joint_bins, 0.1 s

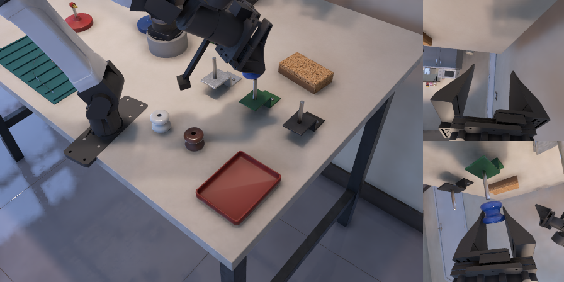R joints 31 -27 139 17 70 -16, 300 -101 118, 44 67 -60, -83 55 -1, 38. L joints -3 -56 151 30 84 -11, 285 304 112, 81 -6 -58, 14 99 10, 75. Camera 614 -704 636, -40 55 -73, 84 53 -5

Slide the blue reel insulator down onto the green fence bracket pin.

128 130 128 127 129 128 94 128 128 128 128 128 128 255
